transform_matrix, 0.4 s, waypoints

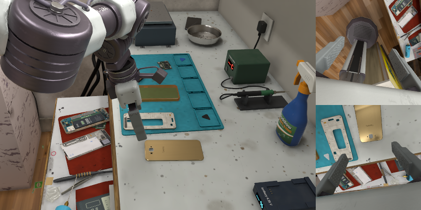R 430 -477 167, 19 -16 -97, -71 -71 -2, 101. L 308 -31 447, 0 0 -100, 0 -100 0, 104. Camera -54 -856 676, 66 45 -60, 59 -81 5
right matrix: 0.681 -0.707 0.189 0.430 -0.690 -0.707 -0.157 -0.477 0.245 -0.023 -0.969 0.167; gripper: 0.101
left matrix: 1.000 0.001 -0.003 0.308 0.001 -1.000 0.002 -0.031 -0.003 -0.002 -1.000 0.447; gripper: 0.104

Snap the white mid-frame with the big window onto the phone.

right matrix: 0.594 -0.755 0.278 0.517 -0.685 -0.656 -0.317 -0.391 0.422 -0.002 -0.907 0.129; gripper: 0.091
left matrix: 1.000 0.001 -0.002 0.307 0.001 -1.000 0.001 -0.032 -0.002 -0.001 -1.000 0.447
